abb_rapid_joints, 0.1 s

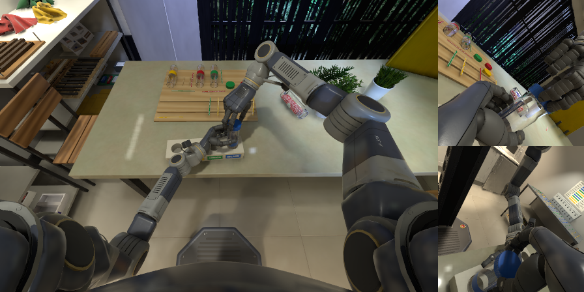R joints 15 79 -80 43 121 -102 -104, 505 -58 193, -13 13 -98, -69 70 18, 43, tips 16 17 124, 24 74 125, 6 75 125, -10 43 56, -22 42 51. L joints 37 9 -57 74 117 -32 -24, 507 -55 121, 7 -100 -1, -100 -7 -3, 40, tips 16 -18 124, 21 -73 125, 4 -73 125, -12 -74 121, -28 -88 110. Torso joints 571. Base. Head 0 57. Camera 103 0 669, 54 0 -84, 0 -100 0
T_ROB_R: MoveAbsJ [15.3,78.7,-79.8,42.8,120.8,-101.9,-103.6], vmax, fine, tool0;
T_ROB_R: g_MoveTo 43.2;
T_ROB_R: Set_thumb [16.0,16.5,124.4];
T_ROB_R: Set_index [24.1,73.9,125.1];
T_ROB_R: Set_middle [6.0,75.5,125.1];
T_ROB_R: Set_ring [-10.2,42.9,55.8];
T_ROB_R: Set_little [-22.0,42.1,50.7];
T_ROB_L: MoveAbsJ [36.5,8.5,-57.3,74.1,117.2,-32.2,-24.4], vmax, fine, tool0;
T_ROB_L: g_MoveTo 39.9;
T_ROB_L: Set_thumb [16.0,-18.0,124.4];
T_ROB_L: Set_index [21.5,-72.8,125.0];
T_ROB_L: Set_middle [3.8,-73.0,125.2];
T_ROB_L: Set_ring [-12.0,-73.6,121.4];
T_ROB_L: Set_little [-27.5,-87.6,109.7];
Set_torso [571.4];
Set_base [0.0,0.0,0.0];
Set_head [0.0,57.3];

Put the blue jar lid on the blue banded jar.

T_ROB_R: MoveAbsJ [16.7,80.5,-83.0,50.3,117.7,-96.7,-99.6], vmax, fine, tool0;
T_ROB_R: g_MoveTo 28.7;
T_ROB_R: Set_thumb [18.7,55.4,112.3];
T_ROB_R: Set_index [21.1,54.2,120.0];
T_ROB_R: Set_middle [5.9,56.8,118.9];
T_ROB_R: Set_ring [-10.6,42.4,55.6];
T_ROB_R: Set_little [-21.4,41.3,51.4];
T_ROB_L: MoveAbsJ [36.0,8.9,-57.3,73.6,117.7,-31.8,-24.8], vmax, fine, tool0;
T_ROB_L: g_MoveTo 25.1;
T_ROB_L: Set_thumb [15.9,-55.2,112.5];
T_ROB_L: Set_index [20.6,-52.0,119.2];
T_ROB_L: Set_middle [4.0,-63.2,122.3];
T_ROB_L: Set_ring [-11.8,-68.1,120.4];
T_ROB_L: Set_little [-27.7,-88.7,109.7];
Set_torso [572.2];
Set_base [0.1,0.0,0.0];
Set_head [0.0,57.1];
